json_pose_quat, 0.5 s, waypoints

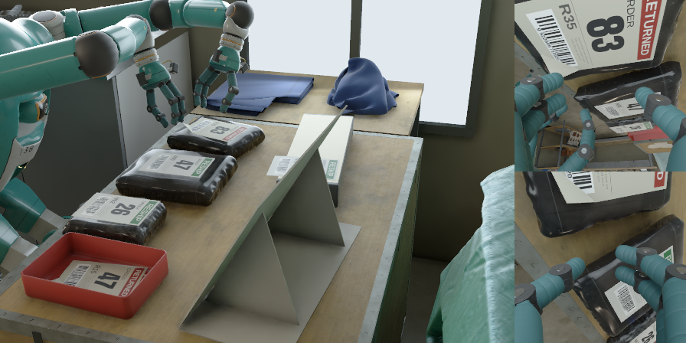R 489 40 104, 36 -22 -91, 80 -44 42, 29, tips 0 -24 145, 12 23 147, -12 23 147. L 585 99 125, -27 -43 -86, 80 -59 5, 69, tips 0 44 146, 12 -43 146, -12 -42 147. Base. Camera 938 -1420 713, -14 88 -45, 99 14 -3
{"right": {"position": [0.489, 0.040, 0.104], "rotation": [0.189, 0.841, 0.496, 0.102], "gripper": 0.029, "thumb": [0.000, -0.024, 0.145], "index": [0.012, 0.023, 0.147], "middle": [-0.012, 0.023, 0.147]}, "left": {"position": [0.585, 0.099, 0.125], "rotation": [0.140, 0.864, 0.429, -0.223], "gripper": 0.069, "thumb": [0.000, 0.044, 0.146], "index": [0.012, -0.043, 0.146], "middle": [-0.012, -0.042, 0.147]}, "base": [0.000, 0.000, 0.000]}

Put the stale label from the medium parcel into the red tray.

{"right": {"position": [0.489, 0.039, 0.104], "rotation": [0.190, 0.841, 0.496, 0.101], "gripper": 0.030}, "left": {"position": [0.584, 0.098, 0.125], "rotation": [0.140, 0.864, 0.429, -0.224], "gripper": 0.070}, "base": [0.012, 0.018, 0.091]}
